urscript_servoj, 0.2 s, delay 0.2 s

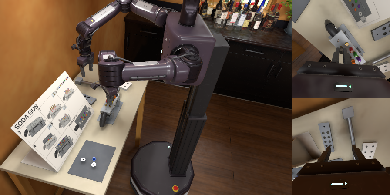R joints 103 29 -124 79 -65 16 -13, 565 -202 1016, 0 0 -100, -45 -89 0, 68. L joints 93 17 -111 102 -70 -2 24, 408 29 982, 0 0 -100, 49 -87 0, 12. Torso joints 858. Base. Camera 314 929 1812, -9 -75 -66, -100 5 9
servoj([1.7981, 0.4986, -2.1592, 1.3737, -1.1317, 0.2833, -0.2278]) # right
rq_move(96) # right
servoj([1.6228, 0.2936, -1.9377, 1.7864, -1.2179, -0.0290, 0.4164]) # left
rq_move(228) # left
set_torso([0.858])
set_base([0.000, 0.000, 0.0000])

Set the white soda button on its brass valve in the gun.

servoj([1.6012, 0.2849, -1.9507, 1.7714, -1.2023, -0.0477, 0.4101]) # left
rq_move(255) # left
set_base([0.000, 0.000, -0.0002])
